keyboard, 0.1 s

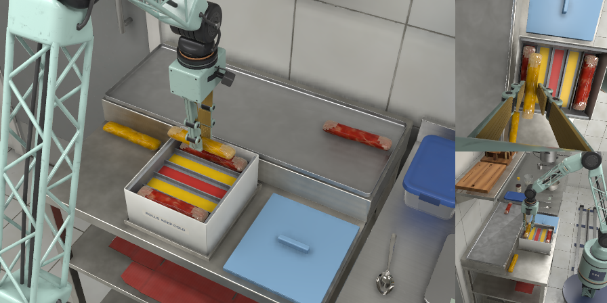R -67 1039 1145, 0 100 3, -49 2 -87, 34. Base. Camera 1209, 0 69 72, 100 0 0

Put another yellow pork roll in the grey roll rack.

> d1 s9 x1
